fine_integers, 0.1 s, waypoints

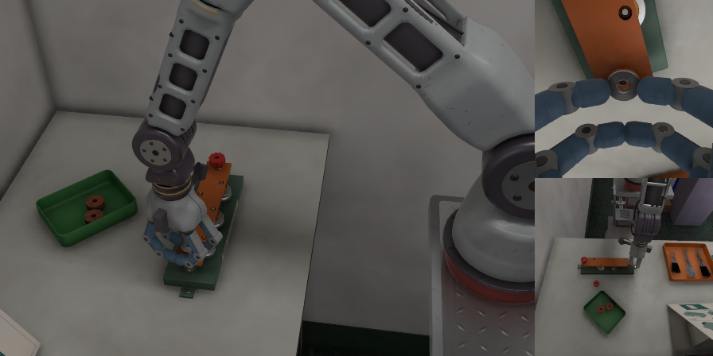R 719 -37 80, -1 0 -100, -96 28 1, 17, tips 18 -16 131, 18 17 130, -18 6 130, -18 -6 130. Base. Camera 441 735 972, 13 -73 -67, -99 -16 -2
71922,-3690,7976,18799,-25104,-110,1748,1806,-1643,13056,1842,1705,13043,-1842,637,12980,-1842,-579,12973,0,0,0

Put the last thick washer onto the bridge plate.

71932,-3720,7307,18675,-25201,-67,343,1812,-1343,12845,1842,1242,12832,-1842,219,12767,-1842,-158,12765,40,1,0
